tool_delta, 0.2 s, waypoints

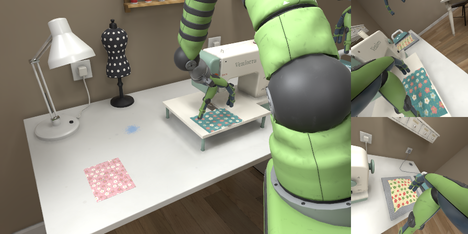R 591 291 977, 0 100 0, 26 0 97, 118, tips 15 -28 141, 23 110 144, 6 110 144. L 138 486 857, 4 99 11, -84 9 -53, 118, tips 16 27 141, 23 -110 144, 6 -109 144. Camera 608, 0 51 86, 100 1 0

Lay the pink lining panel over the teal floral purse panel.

R500500500500500500500 L501538479494499476498t499494502i500503500m500503500
